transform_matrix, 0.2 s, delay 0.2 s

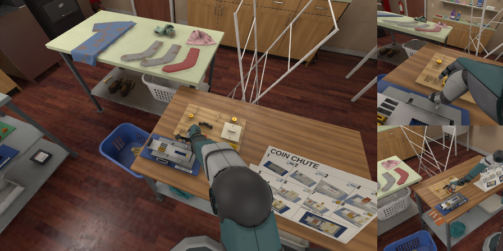R -26 695 90, -44 25 -86, 50 87 0, 30, tips 15 16 124, 15 78 125, 7 44 74. Base. Head 85 55. Camera -53 245 826, 5 57 -82, 100 -9 0
matrix: -0.748 0.496 -0.441 -0.026 0.427 0.869 0.251 0.695 0.508 -0.001 -0.861 0.090; gripper: 0.030; thumb: 0.015 0.016 0.124; index: 0.015 0.078 0.125; middle: 0.007 0.044 0.074
base: 0.000 0.000 0.000
head: 1.482 0.958

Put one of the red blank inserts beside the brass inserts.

matrix: -0.748 0.497 -0.440 -0.026 0.428 0.868 0.252 0.695 0.507 0.000 -0.862 0.091; middle: 0.006 0.044 0.074
base: 0.062 0.002 0.057
head: 1.481 0.959
